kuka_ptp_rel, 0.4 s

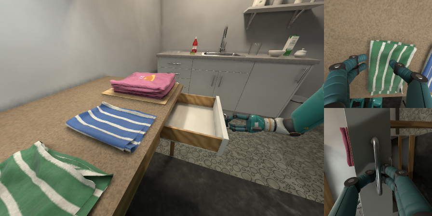R joints 5 68 -82 44 -114 -81 24, 243 -608 714, 93 28 -24, -23 -7 -97, 0, tips 0 -3 143, 12 1 146, -12 0 144. L joints 95 54 -93 94 -84 68 -8, 494 156 910, 5 -4 -100, 40 -92 5, 50, tips 0 34 145, 12 -33 147, -12 -33 147. Torso joints 487. Base. Head -46 32. Camera 172 -64 1066, 59 -61 -52, -72 -70 0

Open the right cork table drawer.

R: PTP_REL {A1 -0.81, A2 -0.73, A3 -0.06, A4 -2.03, A5 -0.02, A6 -1.41, A7 0.89}
R: GRIP(0.5)
L: GRIP(50.1)
